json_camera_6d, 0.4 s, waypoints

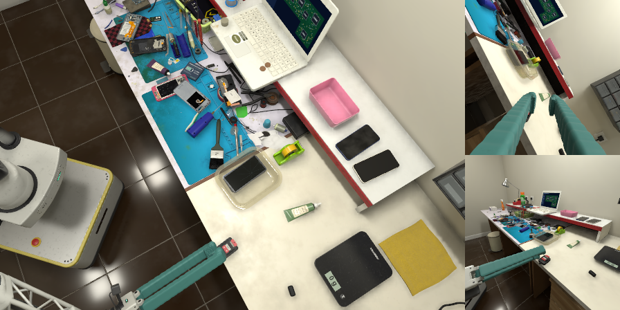R -60 316 1054, 81 -44 37, 46 9 -89, 33. Camera 1179, 1 -36 -93
{"arm": {"position": [-0.060, 0.316, 1.054], "rotation": [-0.359, -0.891, -0.279, 0.456, 0.093, -0.885], "gripper": 0.033}}

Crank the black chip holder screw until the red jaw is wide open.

{"arm": {"position": [-0.035, 0.306, 1.064], "rotation": [-0.008, -0.737, -0.676, 0.617, 0.528, -0.583], "gripper": 0.033}}
